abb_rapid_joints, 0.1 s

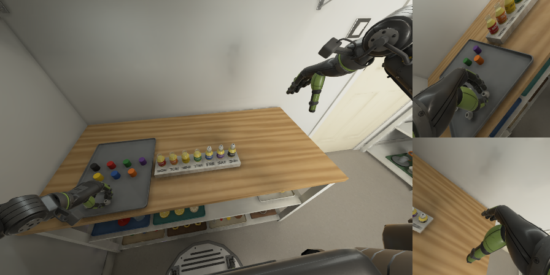R joints 99 75 -68 103 -98 86 -153, 468 -391 1120, 0 0 -100, 100 0 0, 96, tips 15 -12 123, 21 106 124, 4 106 125, -13 107 122, -28 104 102. L joints 67 93 -99 126 50 -30 33, 357 344 813, 0 0 -100, -94 34 0, 14, tips 15 -33 124, 24 -62 125, 6 -61 125, -10 -40 66, -21 -39 60. Torso joints 389. Base. Camera 101 -12 1360, 70 -11 -71, -15 -99 0
T_ROB_R: MoveAbsJ [99.4,75.4,-68.4,103.4,-97.6,86.5,-153.0], vmax, fine, tool0;
T_ROB_R: g_MoveTo 96.0;
T_ROB_R: Set_thumb [15.0,-12.0,123.1];
T_ROB_R: Set_index [21.1,105.6,124.2];
T_ROB_R: Set_middle [4.0,106.3,125.3];
T_ROB_R: Set_ring [-12.5,106.7,121.6];
T_ROB_R: Set_little [-28.1,104.4,102.2];
T_ROB_L: MoveAbsJ [67.4,92.5,-99.0,125.8,49.6,-30.2,32.6], vmax, fine, tool0;
T_ROB_L: g_MoveTo 13.9;
T_ROB_L: Set_thumb [15.2,-32.5,124.4];
T_ROB_L: Set_index [24.1,-61.8,125.2];
T_ROB_L: Set_middle [6.2,-61.1,125.1];
T_ROB_L: Set_ring [-10.1,-39.9,65.7];
T_ROB_L: Set_little [-21.3,-39.0,59.7];
Set_torso [388.6];
Set_base [0.0,0.0,0.0];

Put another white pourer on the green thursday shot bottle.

T_ROB_R: Set_thumb [14.9,-12.0,123.1];
T_ROB_L: MoveAbsJ [67.2,92.4,-99.2,125.8,48.6,-30.1,33.5], vmax, fine, tool0;
T_ROB_L: g_MoveTo 6.7;
T_ROB_L: Set_thumb [15.2,-36.5,124.4];
T_ROB_L: Set_index [24.1,-57.8,125.2];
T_ROB_L: Set_middle [6.2,-57.3,125.2];
T_ROB_L: Set_ring [-10.2,-39.8,65.7];
T_ROB_L: Set_little [-20.7,-38.8,59.0];
Set_base [-0.1,0.2,0.0];
